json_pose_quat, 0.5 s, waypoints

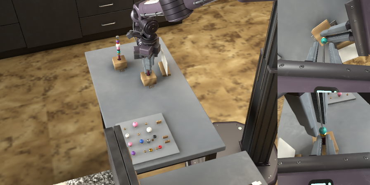R 457 -31 58, -9 86 -49, 99 10 0, 9. L 446 -19 102, 0 0 -100, -41 -91 0, 25. Base. Camera 450 1227 1067, 3 -74 -67, -100 0 -5
{"right": {"position": [0.457, -0.031, 0.058], "rotation": [0.373, -0.579, -0.642, -0.337], "gripper": 0.009}, "left": {"position": [0.446, -0.019, 0.102], "rotation": [0.001, 0.978, -0.209, 0.003], "gripper": 0.025}, "base": [0.000, 0.000, 0.000]}

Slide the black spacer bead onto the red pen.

{"right": {"rotation": [0.371, -0.579, -0.643, -0.336], "gripper": 0.000}, "left": {"position": [0.434, 0.160, 0.098], "rotation": [0.002, 0.873, -0.487, 0.000]}}
